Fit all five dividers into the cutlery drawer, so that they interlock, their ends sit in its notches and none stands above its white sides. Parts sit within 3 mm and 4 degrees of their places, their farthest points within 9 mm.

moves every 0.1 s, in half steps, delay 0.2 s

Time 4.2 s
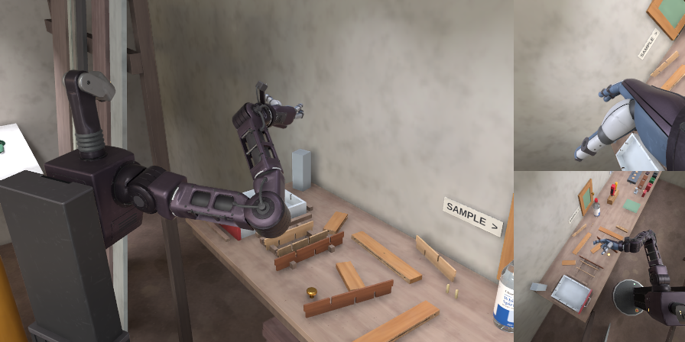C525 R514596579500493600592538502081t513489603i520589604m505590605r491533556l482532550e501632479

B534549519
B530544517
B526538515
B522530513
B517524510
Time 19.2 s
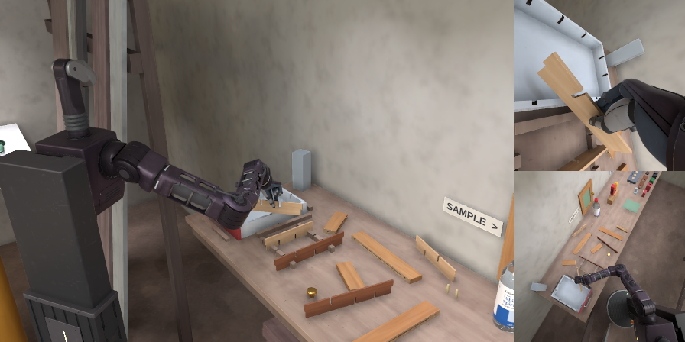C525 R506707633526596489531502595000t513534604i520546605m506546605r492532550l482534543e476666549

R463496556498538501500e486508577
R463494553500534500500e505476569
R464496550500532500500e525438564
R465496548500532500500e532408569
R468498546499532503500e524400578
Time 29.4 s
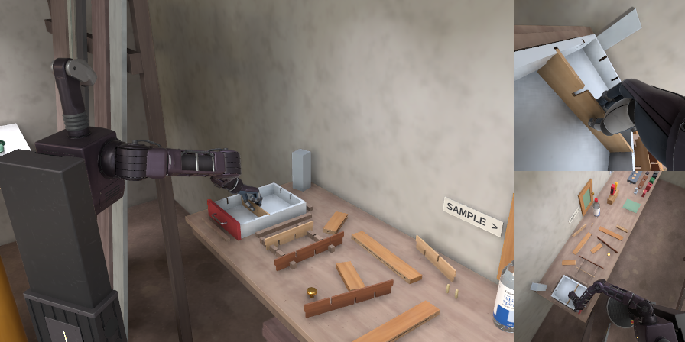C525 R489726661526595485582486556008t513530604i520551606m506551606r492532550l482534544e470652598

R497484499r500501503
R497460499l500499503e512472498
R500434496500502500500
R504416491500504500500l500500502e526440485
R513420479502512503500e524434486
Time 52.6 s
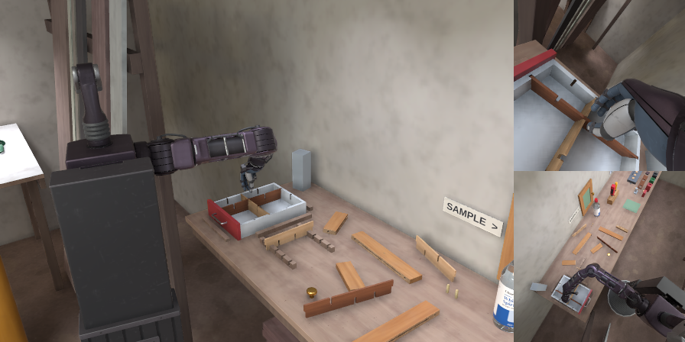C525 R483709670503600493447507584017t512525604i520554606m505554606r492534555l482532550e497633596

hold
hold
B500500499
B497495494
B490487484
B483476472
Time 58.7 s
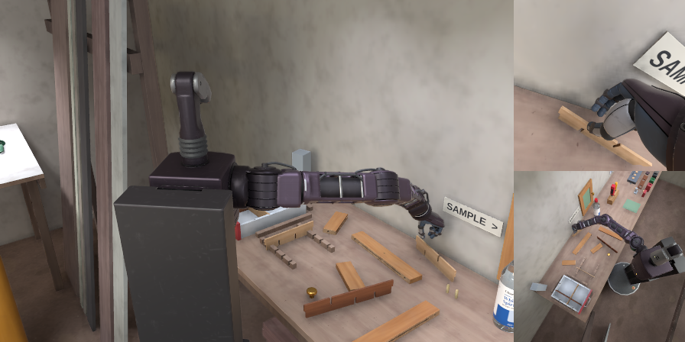C525 R632717584496599514597500524017t512525604i519554606m506553605r492534555l482532550e574641524

R497530499
R497516499
hold
hold
hold
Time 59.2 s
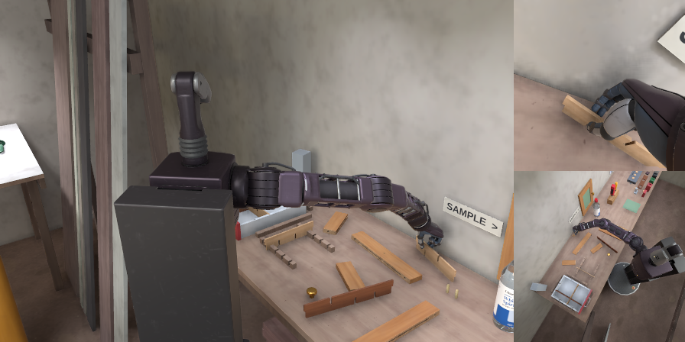C525 R632726583496599514597500525017t512525604i519554606m506553605r492534555l482532550e572647528

Rt500504501i500494500m500494500
hold
Rt500505500i500494500m500494500
R496498498t500507499i500493499m500494499
Rt500507500i500494500m500494500
Rt500504500i500495500m500497500
Rt502512495i499495497m499495497r499500499
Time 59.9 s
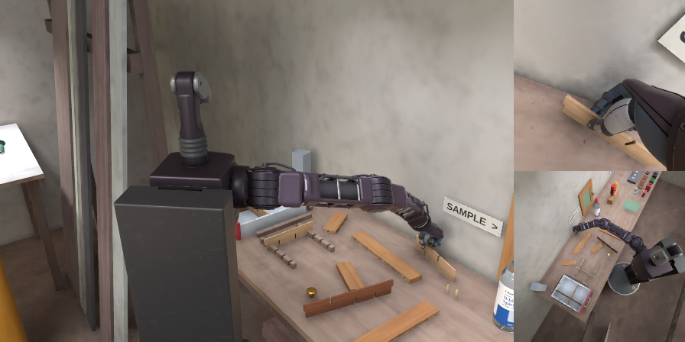C525 R632726583496599514597500525005t512530605i520547606m506547606r492534555l482532550e572647528

Rt503524488i497489494m498490493r500500497l501501498
Rt505532481i496486491m498486490
Rt504530483
Ri496484492m500485491r500500498l500500498
Rt504529484i494486493r500500498
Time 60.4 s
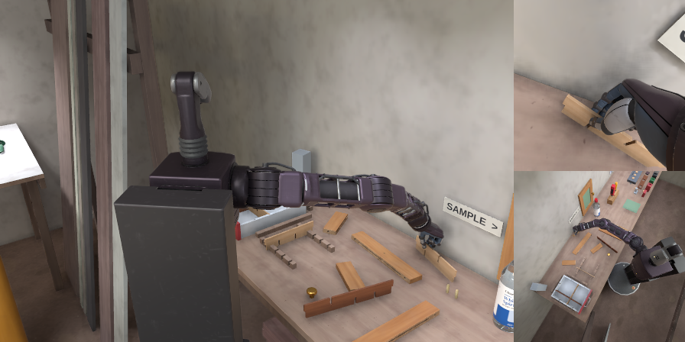C525 R632726583496599513597500525000t512533604i520545605m504545605r492534553l482533548e572647528

Rr500500498l500500498
Ri497484493r500500498l500500498
hold
Rt504528485i499483492r499500498l500501498
hold
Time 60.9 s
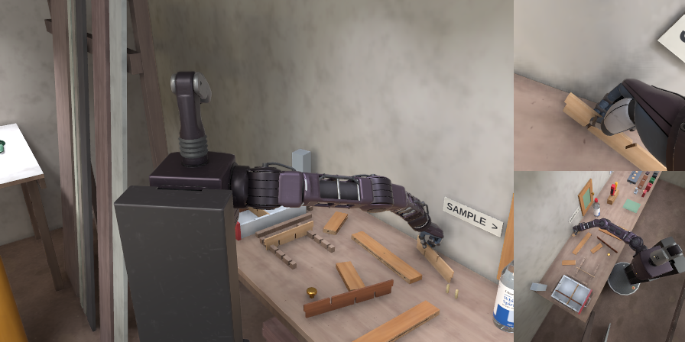C525 R632726583496599514597500525000t512533604i517546605m505545605r492534550l482533546e572647528

Rr500498500
hold
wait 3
Ri496485492
hold
hold
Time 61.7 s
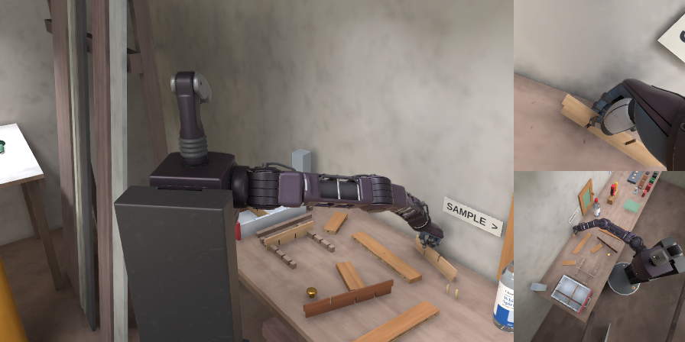C525 R632726583496599514597500525000t513533604i520544605m505545605r492532549l482534544e572647528

hold
hold
R497474499499500498500
R497452499
R497432499497500499500
R495430499
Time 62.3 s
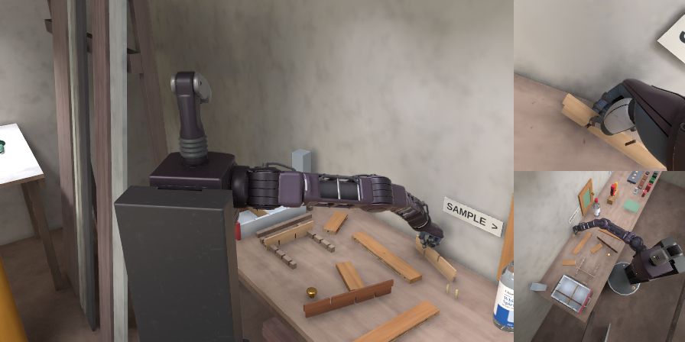C525 R632725583496599513597500525000t513533604i520545605m505545605r492532549l482534544e572647528

R495436499497500499500
R496450500
R496470500
R497488499
hold
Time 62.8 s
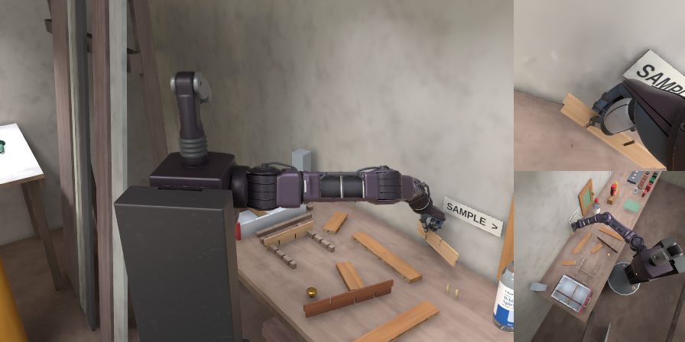C525 R632709583497599511597500525000t513533604i520545605m505545605r492532549l482534544e575638521

hold
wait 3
R497500499
hold
hold
hold
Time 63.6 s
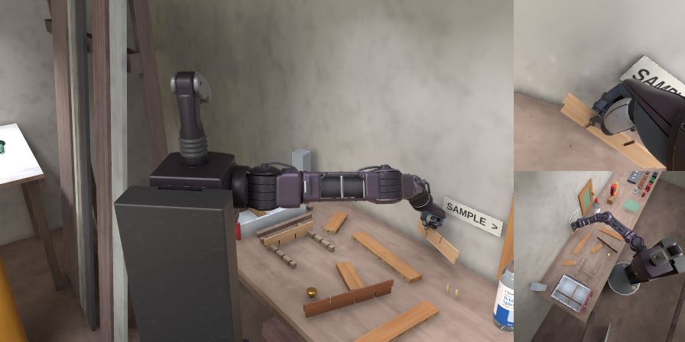C525 R632708583497599511597500525000t513533604i520545605m505545605r492532549l482534544e575638520

B502502503
B506509511
B513520523
R491496505 B520531536
B526539546
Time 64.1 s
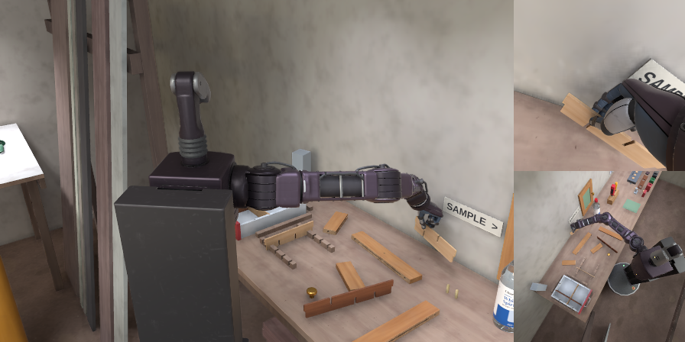C525 R629709588497599512596500527000t513533604i520545605m505545605r492532549l482534544e574638523

B530546555
B533553562
B535556566
B536558567
B535556565
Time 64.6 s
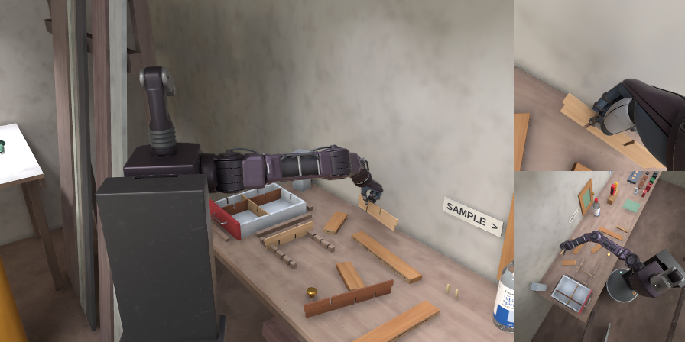C525 R587709637495599510589500545000t513533604i520545605m505545605r492532549l482534544e549638559

B533554563
B530548557
B526541548
B521532538
B514521526
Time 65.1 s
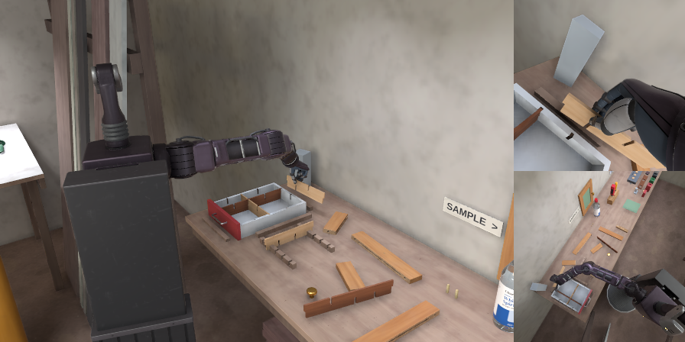C525 R526708684493599509577500564000t513533604i520545605m505545605r492532549l482534544e506638600

B508511514
hold
hold
hold
hold
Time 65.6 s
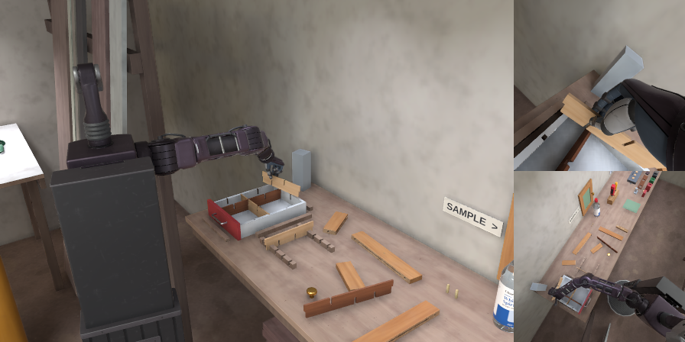C525 R508708694492599508573500568000t513533604i520545605m505545605r492532549l482534544e488638612

hold
hold
hold
hold
hold
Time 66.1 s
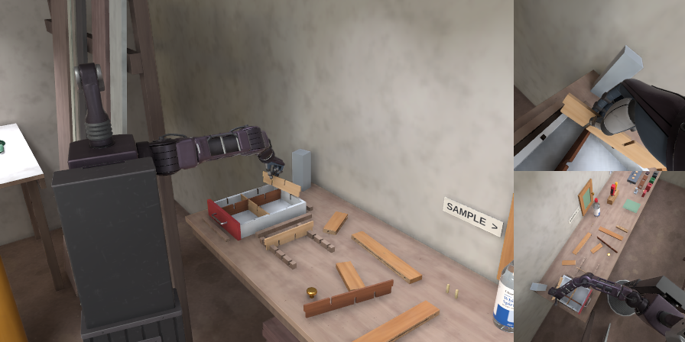C525 R508708694492599509573500568000t513533604i520545605m505545605r492532549l482534544e489638612

hold
R477496483500502500500
R455494466500506500500
R433490446501508497500
R420488437501510497500
R414488434499512498500
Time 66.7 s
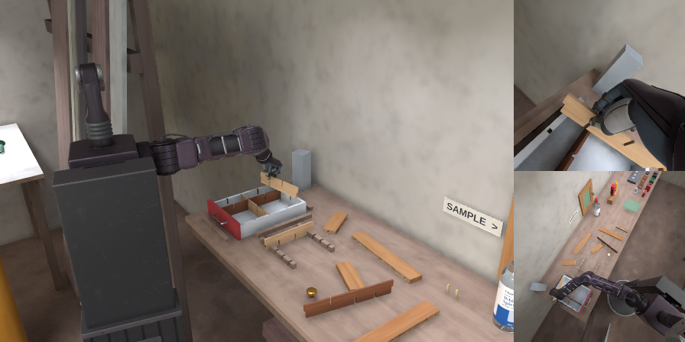C525 R504708691492599509574500567000t513533604i520545605m505545605r492532549l482534544e491637609

R411490433499512498500
R411490433499512498500
R411492433500512500500
R415496436498510501500
R422504441497510499500
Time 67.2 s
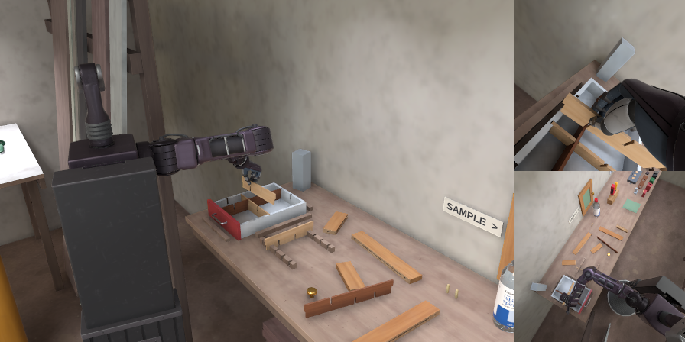C525 R483706676496599510580498560000t513533604i520545605m505545605r492532549l482534544e496634602

R444518458
R468530477
R488524491
R496510498
hold
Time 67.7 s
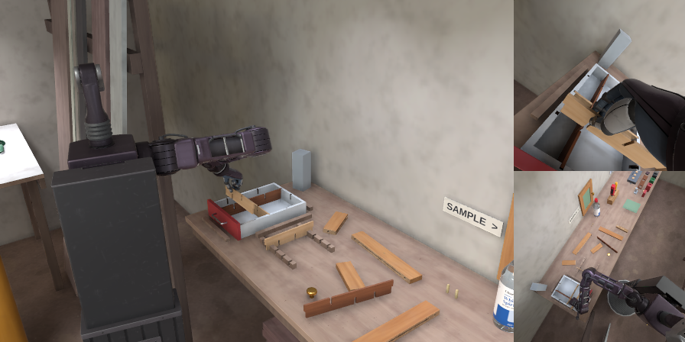C525 R468708664497599510584497554000t513533604i520545605m505545605r492532549l482534544e494636604

hold
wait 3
R500500500
hold
hold
R499498498
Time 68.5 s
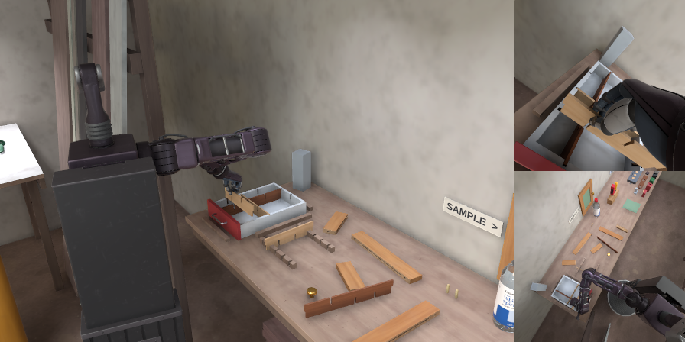C525 R468709664496599510584498554000t513533604i520545605m505545605r492532549l482534544e494637605

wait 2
R499504498499502498500
R499508498
R498510497
R497508499
R497506499
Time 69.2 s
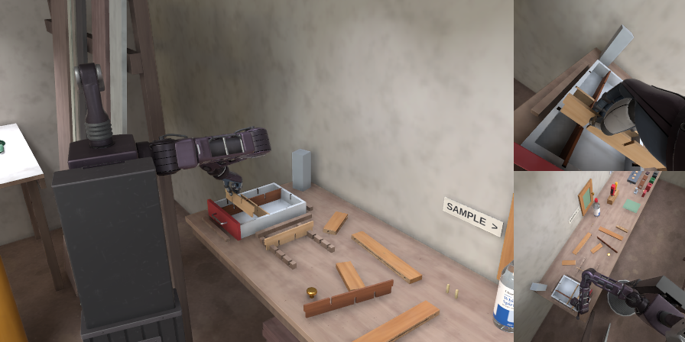C525 R468711664497600509585498553000t513533604i520545605m505545605r492532549l482534544e493637605

R497506499e497494506
R497506499e495496507
R497506499
R499510498
R502510499
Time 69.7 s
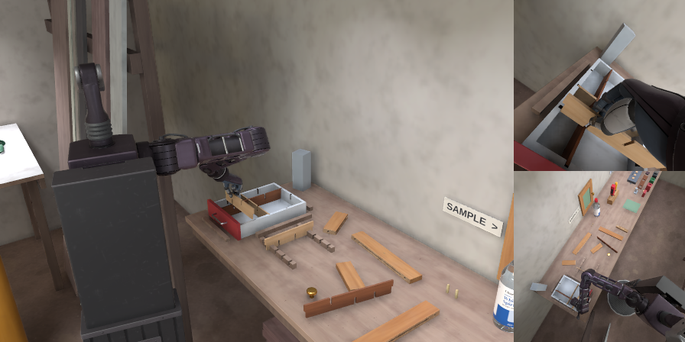C525 R468713664497600509584498553000t513533604i520545605m505545605r492532549l482534544e492637607

R500508500
hold
hold
R499498498
hold
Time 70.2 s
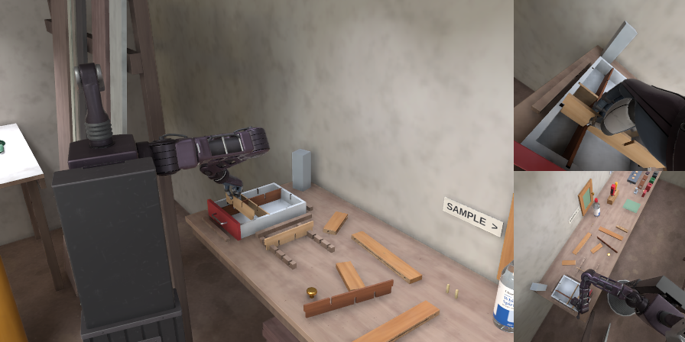C525 R468715664497600509585498553000t513533604i520545605m505545605r492532549l482534544e492638607

R499502498502502499500
R500508500503502501500
R500512500
R499512498
R499508498
R499504498
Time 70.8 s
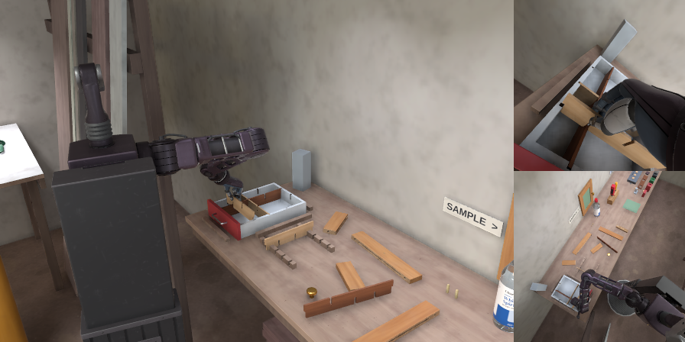C525 R468716664497599510585497553000t513533604i520545605m505545605r492532549l482534544e492638607

hold
hold
hold
R499500498503500501500
R499504498
R499506498
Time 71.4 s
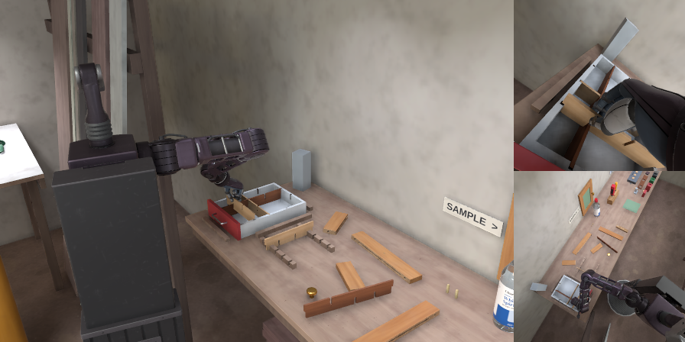C525 R468717664497599510585497553000t513533604i520545605m505545605r492532549l482534544e492638607

R497506499501500497500
R496506500501500493500
R495506499501500490500
hold
hold
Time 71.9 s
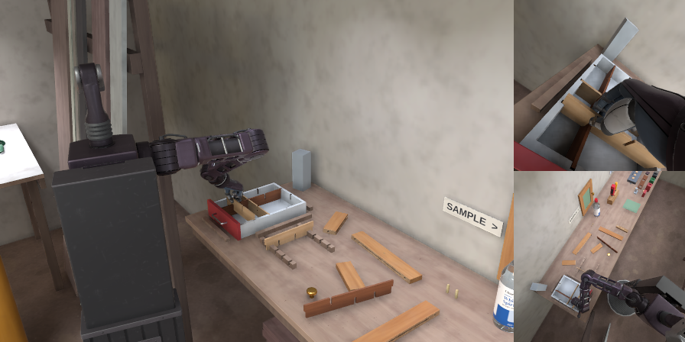C525 R468719664498599512585495553000t513533604i520545605m505545605r492532549l482534544e491639608

hold
Rt502515494i498492497m500492496
Rt499500500i500499500m500499500
Rt500498500i500502500m500502500
Rt500496500i500504500m500504500
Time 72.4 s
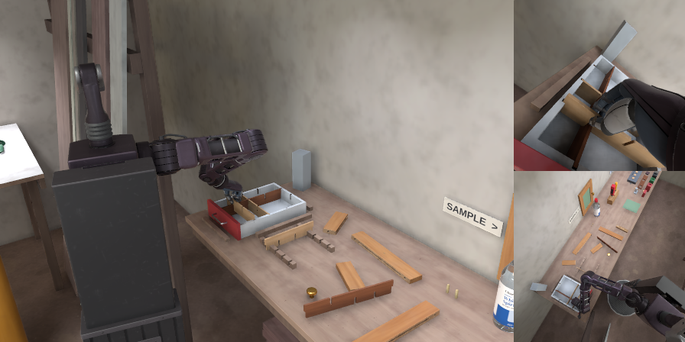C525 R468719664501599512585493553000t513533604i519545605m505545605r492532549l482534544e490640609

Rt500494499i500508499m500508499r500500501l500500501
Rt500494500i500507500r500500502
Rt500496500r500501504l500499504
Rt500499501
R499490498497500502500
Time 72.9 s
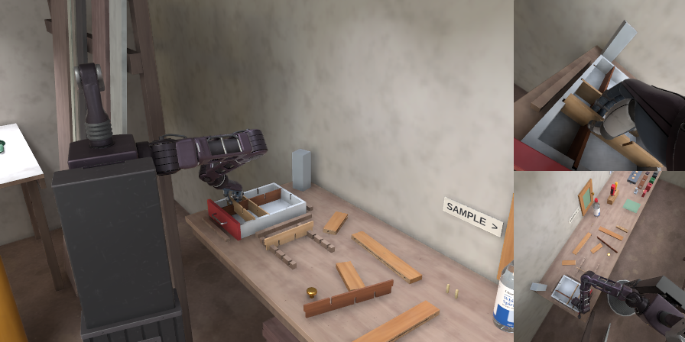C525 R468719664501599512585493553014t512526604i519552605m505552605r492532550l482534544e490640609

R500474500491500505500r500501503l500499503
R495466499486500508500m500500501r500500501
R486472496482500508500r500501502
R484488493483500507500
R485502495489500504500
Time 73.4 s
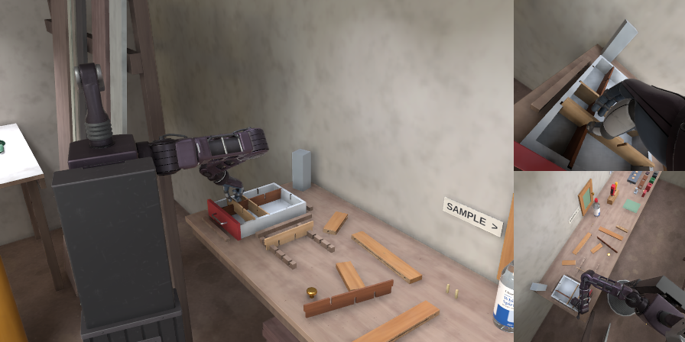C525 R468716664498600507585498553017t512525605i519554605m505554605r492533555l482533549e491638608

R491512496495500503500
R496516498
R499518498
R499518498
R499518498
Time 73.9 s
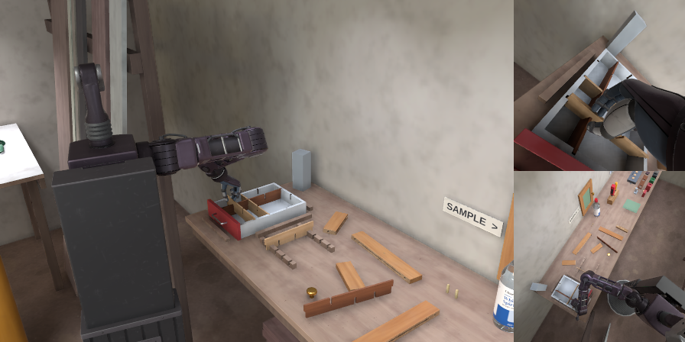C525 R465716663493600498585507553017t512525605i519554605m505554606r492534556l482532550e491638609

R499518498
R499514498
hold
hold
R498484497
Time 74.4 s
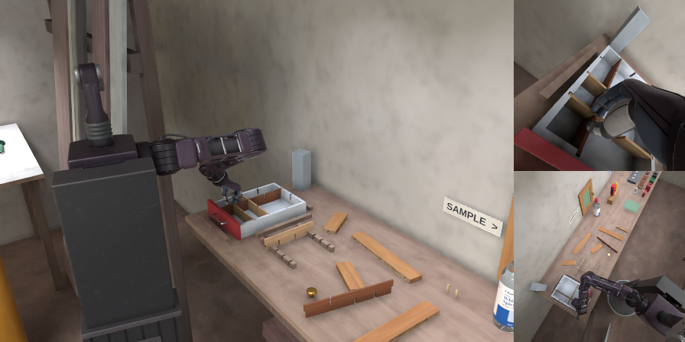C525 R466720663494600498585506553016t512525605i519554605m505553604r492534556l482532550e490639610

R504460491i501500500m500502502
R528444472500504500500
R554446449501510497500
R573466431501512497500m500499499
R583486423501514497500
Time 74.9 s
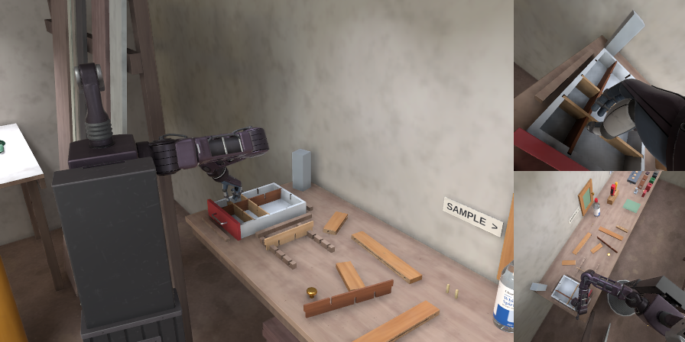C525 R468714661494600498585506552017t512525605i520554605m505554606r492534556l482532550e493637606

R587498418501514497500
R585498419501514497500
R587500418501516497500e528476408
R585500419501516497500e520480410
R582500418501518497500
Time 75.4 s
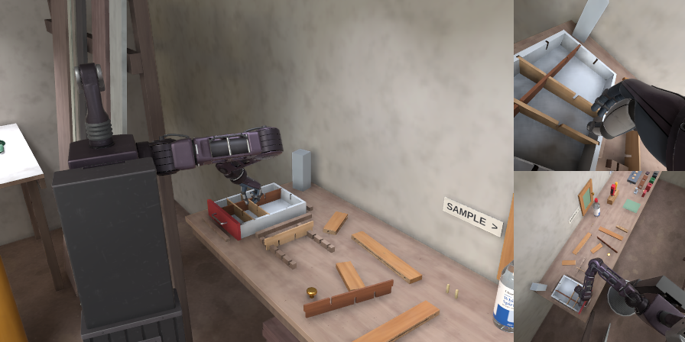C525 R488709642496600500591504542016t512525605i520554605m505553605r492534556l482532550e503630585

R581498417499520498500
R582500414501524497500
R581498412501526497500
R578498411501528497500e494482430
R577498412501530497500
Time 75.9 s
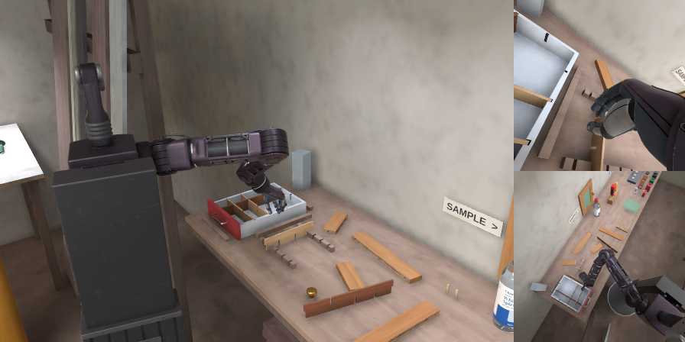C525 R510709620498600501597502526016t512525605i520554605m505553605r492534556l482532550e506623563

R574500412502534499500
R574500407502538499500
R568498409501538497500
R566498410501540497500
R559498413503540498500
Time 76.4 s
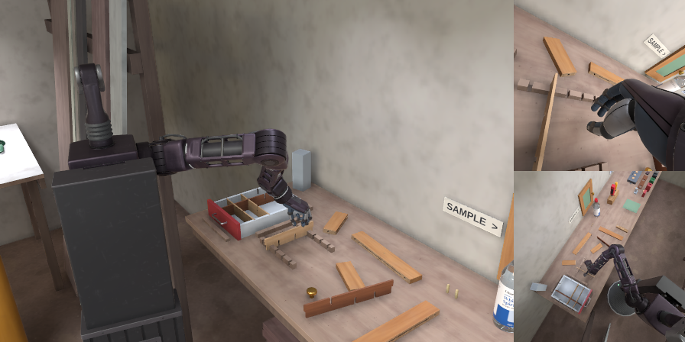C525 R529709597499600503600501498016t512525605i520554605m505553605r492534556l482532550e503619547

R555500415503542498500e490508462
R551500420503542498500e492508470
R548498422502542496500
R542498425502542496500
R540498429502540496500
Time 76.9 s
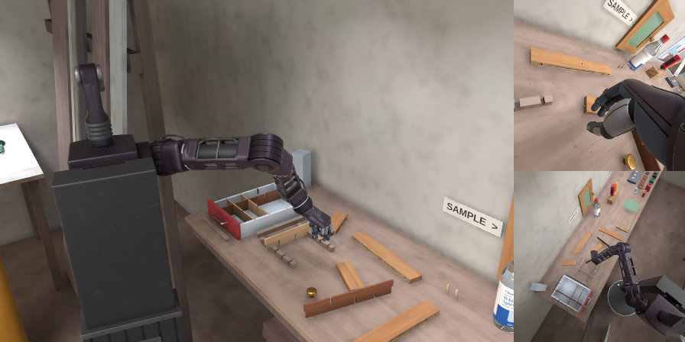C525 R544709575502600506593500464016t512525605i520554605m505553605r492534556l482532550e501618537

R540498429503540498500
R540498429502540499500
R540498429501542497500
R540500429502542496500
R539498427502542496500
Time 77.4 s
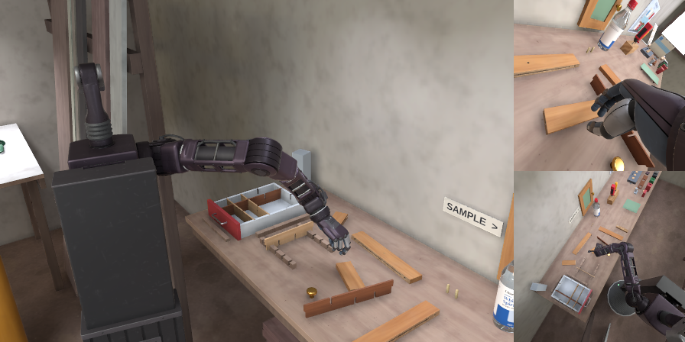C525 R556709556506600507575500433016t512525605i520554605m505553605r492534556l482532550e499620533

R538498430502540496500
R538500430500540496500
R535506436500536496500
R524518454500526496500
R513528474501516497500
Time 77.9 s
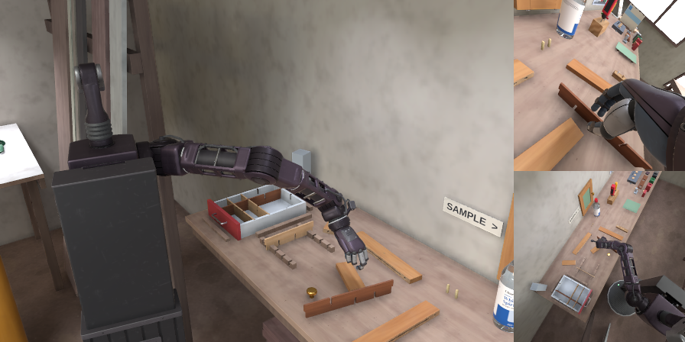C525 R566710537511599506546500411016t512525605i520554605m505553605r492534556l482532550e500626533

R504522491499508498500
R499508498
hold
hold
hold
